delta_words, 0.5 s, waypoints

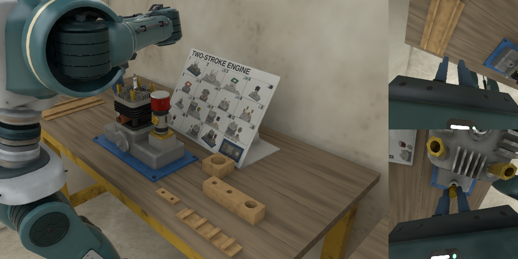R -251 450 1123, 12 99 -5, -29 -1 -96, 17. L -482 357 1319, 1 100 0, 83 -1 -56, 22. Base. Camera 619, 0 46 89, 100 0 0

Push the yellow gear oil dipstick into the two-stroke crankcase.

R left 5 down 11 away 2 close 16 L right 0
